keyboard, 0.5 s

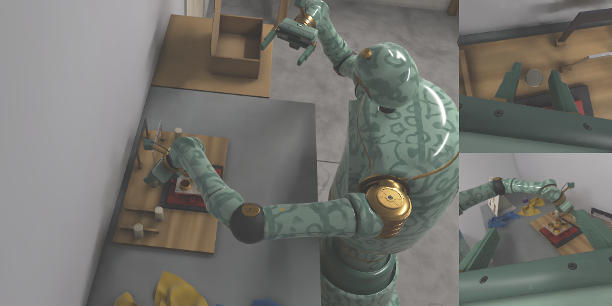R 206 908 1178, -52 12 -84, -85 1 53, 110. L -157 1170 920, -51 82 26, 46 0 89, 40. Camera 1234, 4 75 65, 100 -6 0

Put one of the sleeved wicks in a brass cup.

L> d1 f2 x40
